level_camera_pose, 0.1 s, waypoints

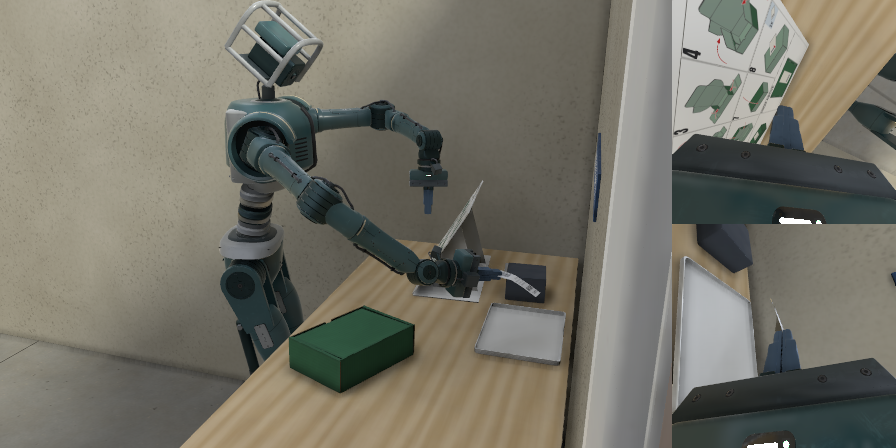R 393 598 1569, 92 16 35, 19 -98 -4, 0. L 274 538 1959, 0 100 -9, -100 1 8, 0. Base. Camera 768, 0 28 96, 100 1 0
R598650642592516535519402496000 L568635740500600491400501508000 B500500500

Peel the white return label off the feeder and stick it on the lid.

R598650642592516536519402494000 L568634740500600491400501508000 B494454428
